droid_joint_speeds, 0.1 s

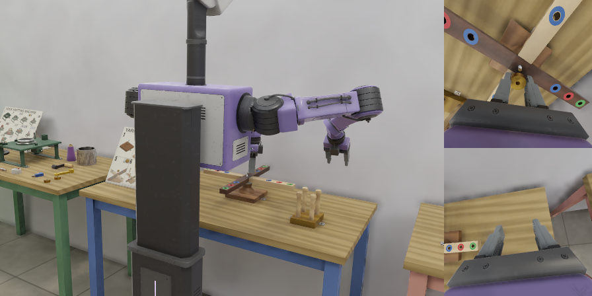R joints 115 64 48 102 57 49 36, 612 -350 227, 57 1 -82, 1 -100 0, 61. L joints 83 5 76 51 68 89 131, 605 33 133, 0 0 -100, 93 36 0, 31. Torso joints 833. Base. Camera -1079 -696 636, 86 46 -22, 47 -88 3

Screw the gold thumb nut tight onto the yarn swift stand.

[0.00, 0.00, 0.00, 0.00, 0.00, 0.00, 0.00, 0.35, 0.01, 0.11, 0.00, 0.15, -0.01, -0.02, 0.05, 1.00, 0.000, 0.000, 0.000, 0.00]
